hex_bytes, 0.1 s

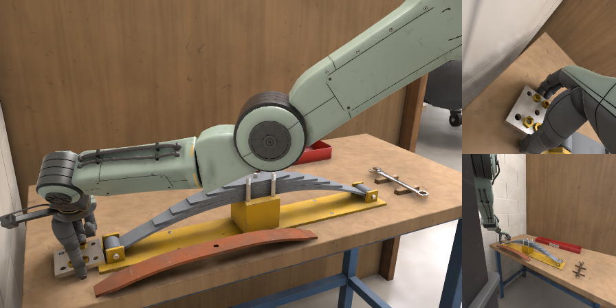R -318 497 725, 9 99 7, -40 -3 91, 96, tips 19 -1 149, 31 114 150, 8 114 150, -13 48 79. Base. Camera 516, 0 35 94, 100 0 0

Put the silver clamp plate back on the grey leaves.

8057FA8018008008002B0800800800800800800800800800800800800800800800
